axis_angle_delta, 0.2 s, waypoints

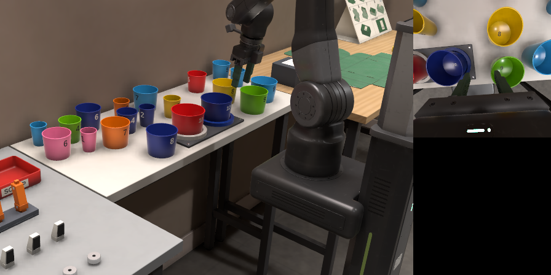R 418 -165 916, 16 1 -99, 1 -100 -1, 53. Base. Camera -489 1200 1478, 54 -72 -42, -78 -62 6

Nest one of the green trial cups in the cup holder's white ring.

position: -1.0 -6.4 -1.6; rotation: -0.87 0.44 -0.23 0.5
base: 0.0 0.0 -0.1
